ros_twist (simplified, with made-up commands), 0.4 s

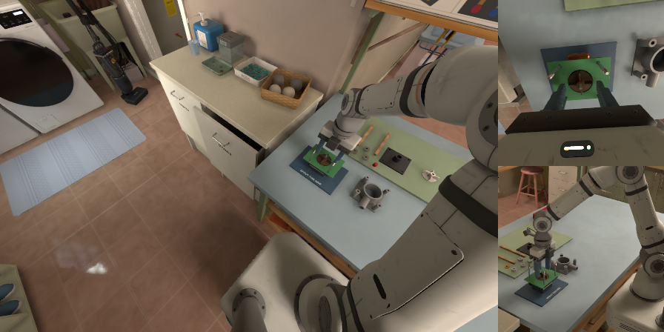R 442 252 98, 0 0 -100, 0 -100 0, 59. Base. Camera -27 197 626, 38 37 -85, 69 -72 0

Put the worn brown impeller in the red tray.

twist: {linear: {x: 0.000, y: 0.000, z: -0.031}, angular: {x: -0.01, y: 0.01, z: 0.00}}
gripper: {position: 0.042}
cmd_vel: {linear: {x: 0.000, y: 0.000}, angular: {z: 0.000}}
